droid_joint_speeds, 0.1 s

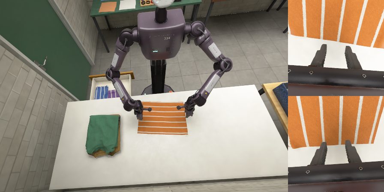R joints 27 34 -42 84 -76 -49 19, 465 -196 871, 10 0 -100, 100 0 10, 40. L joints 49 42 -77 86 -66 -31 33, 466 198 871, 10 0 -99, -99 1 -10, 40. Torso joints 887. Base. Camera 844 -85 2014, -45 -6 -89, 3 100 -9

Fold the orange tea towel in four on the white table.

[-0.14, 0.00, -0.03, -0.17, 0.10, 0.05, 0.03, 0.64, 0.04, -0.40, -0.09, -0.68, -0.05, 0.24, -0.37, 0.63, 0.001, 0.000, 0.000, 0.00]
